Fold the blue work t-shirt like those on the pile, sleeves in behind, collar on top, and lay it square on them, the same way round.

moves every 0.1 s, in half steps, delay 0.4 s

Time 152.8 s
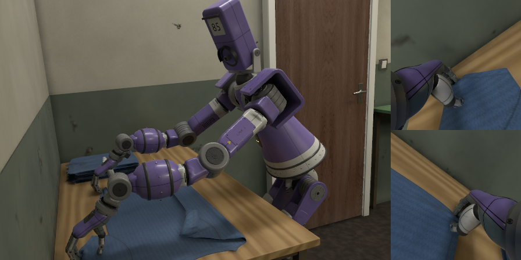C513 R389637604500600500406500466017t516537621i521566624m504572624r487572621e478591647 L411638477500600500594500535039t515475623i521423625m504419625r488419622e504582507

R505502503i500500501m500499501r500497500 L507500502t499508502i500498501r499500500
R504502501m500498501r500497500 L506500501t499509502i500497501r500498500
R505502503t500499500i500498500r500497500 L506502501t500504501i500501500m500502500r500501500
R505502503t500502500i500497500m500497500 L507502502t500498500m500501500r500505500
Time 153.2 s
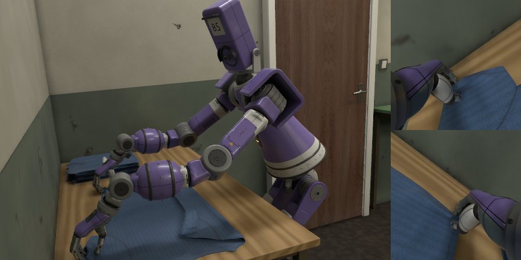C513 R390637604500600500406500466010t516539621i521562623m504566624r487565621e478592648 L412638478500600500594500535020t516466622i521433624m504430624r488430622e506583506

R504502501t500504499i500496499r500498500 L507502502t501490498i500506499m500502499
R506502501t501511497i500493498m500496499 L507502502t502483496i500509498m500504499
R506502501t501512496i500492498m500495499r500498500 L507502502t502482495i500510498m500505499r500502500
R504502501t501511496i500493498 L507500502t501487496i499508498m500505499r500502500
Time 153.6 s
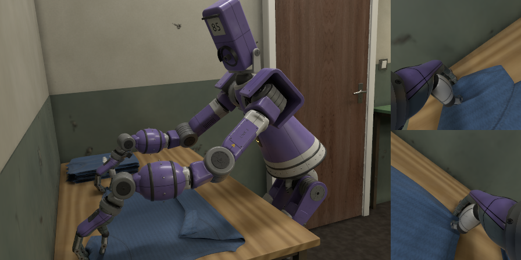C513 R391637605500600500406500466010t516538622i521562624m504564625r487561621e479592649 L413638478500600500594500535029t515475624i521430625m504430625r487430622e508585505

R504502501t501511496i499491497m500496499r500498500 L507500502t500492497i499506498m500504499r500503500
R505502503m500496499r500498500 L505500503t500494498m500504499r500503500
R505502503r500498500 L505500503t500493498i500506499r500503500
R505502503t501511495i500490497r500498500 L507500502m500503500
